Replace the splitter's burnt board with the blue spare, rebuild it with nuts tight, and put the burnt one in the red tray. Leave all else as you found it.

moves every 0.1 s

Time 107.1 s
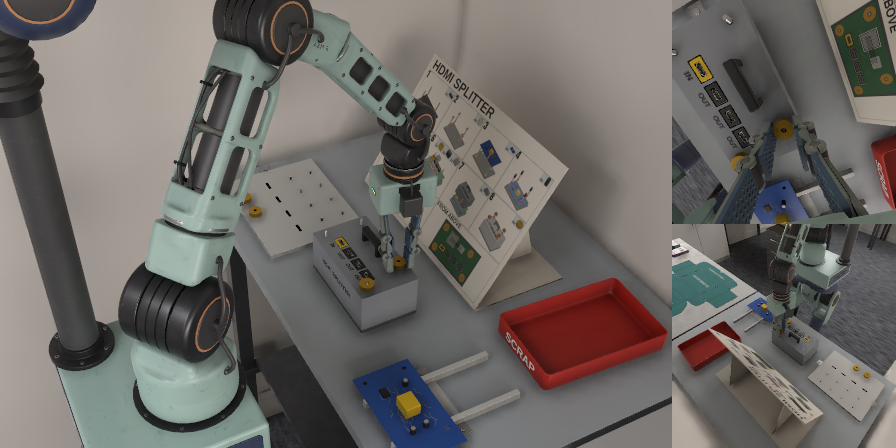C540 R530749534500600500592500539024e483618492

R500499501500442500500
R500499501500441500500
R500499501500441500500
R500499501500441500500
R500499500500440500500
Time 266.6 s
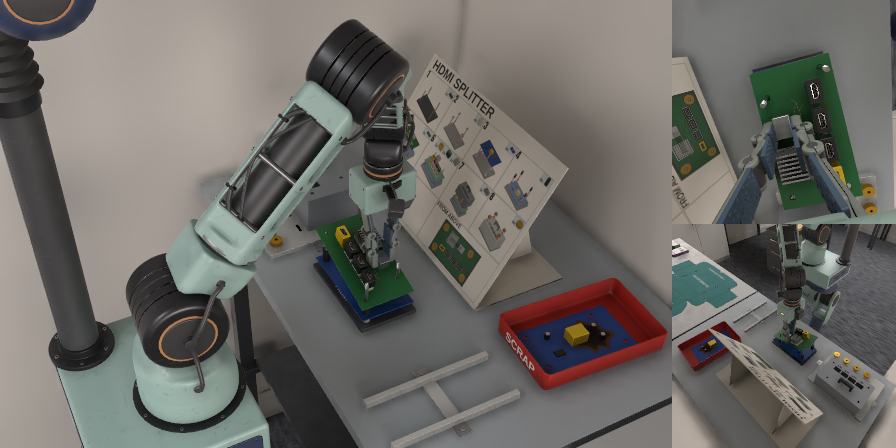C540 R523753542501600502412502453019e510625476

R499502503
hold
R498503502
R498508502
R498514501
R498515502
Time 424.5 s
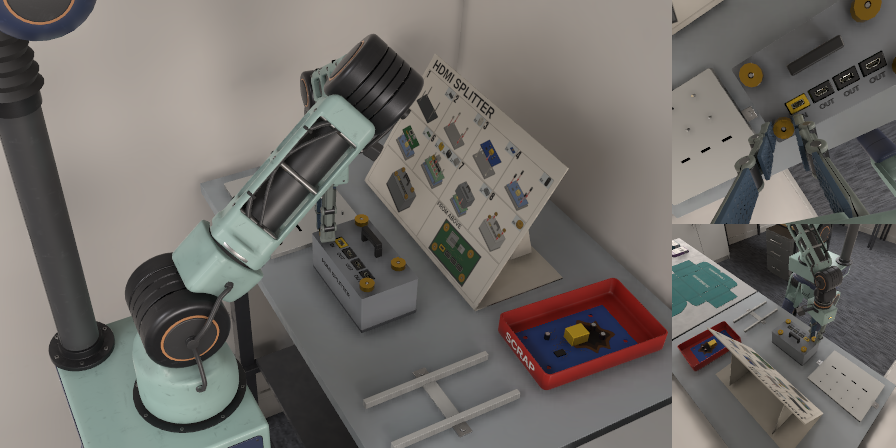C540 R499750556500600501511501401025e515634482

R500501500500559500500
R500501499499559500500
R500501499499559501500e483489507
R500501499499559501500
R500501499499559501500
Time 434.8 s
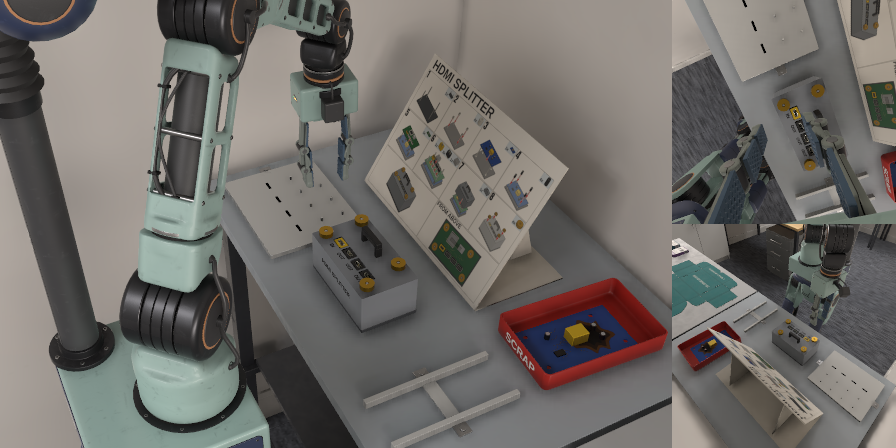C540 R499719556500600501594499533049e468610483

hold
hold
hold
hold
hold
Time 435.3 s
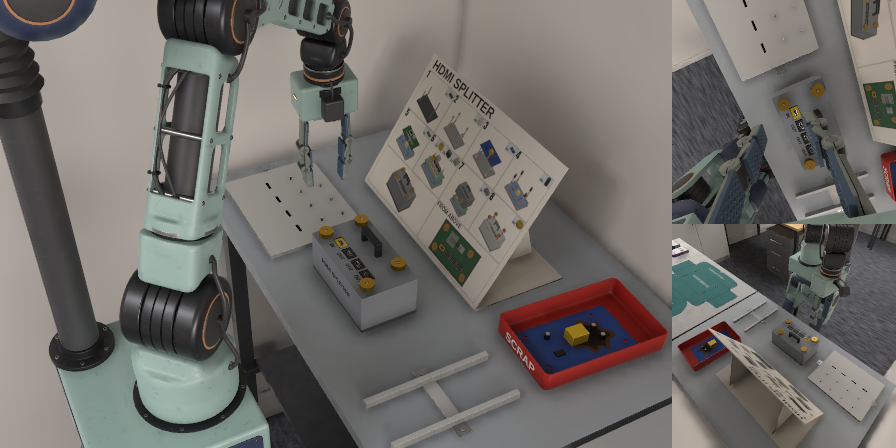C540 R499719556500600500594500533049e468610483

hold
hold
hold
hold
hold
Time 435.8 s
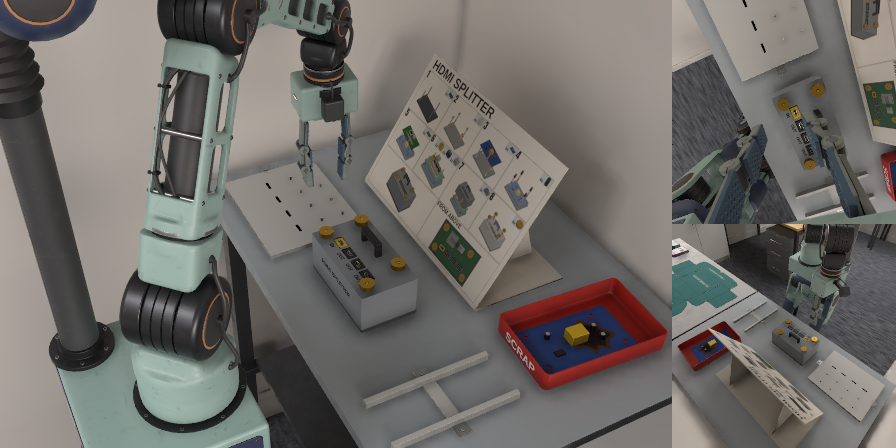C540 R499719556500600500594500533049e468610483

done
